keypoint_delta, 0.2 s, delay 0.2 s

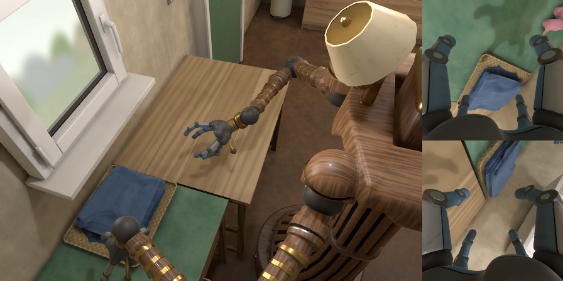R -136 1176 942, -88 40 -24, -45 -86 22, 135, tips 0 -78 179, 77 0 179, 0 77 179, -77 0 179. L -372 1156 424, -25 96 8, -55 -7 -83, 195, tips 0 110 179, 110 0 179, 0 -110 179, -110 0 179. Base. Camera 2135, -4 77 63, 100 6 0

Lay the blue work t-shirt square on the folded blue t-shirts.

R517488537509517495491482505t500491499i510500499m500510499r490500499 L532487488502502500502500500t500500500i500500500m500500500r500500500 B500500500
